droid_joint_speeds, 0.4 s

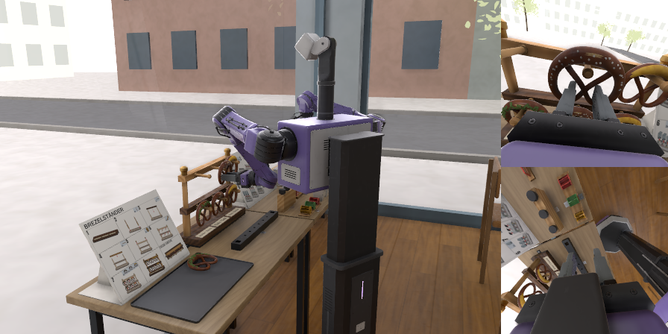R joints 80 61 118 118 40 142 -107, 431 -239 373, 0 0 -100, -95 -32 0, 35. L joints 107 4 37 114 -22 146 95, 516 160 259, 85 52 -5, 52 -85 0, 33. Torso joints 824. Base. Camera -1175 1157 792, 81 -54 -24, -56 -83 -1

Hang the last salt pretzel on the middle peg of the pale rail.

[0.00, 0.01, 0.00, 0.00, 0.00, 0.00, 0.00, 0.63, -0.09, 0.17, 0.00, -0.15, -0.05, -0.24, 0.03, 0.68, 0.000, 0.000, 0.000, 0.000]
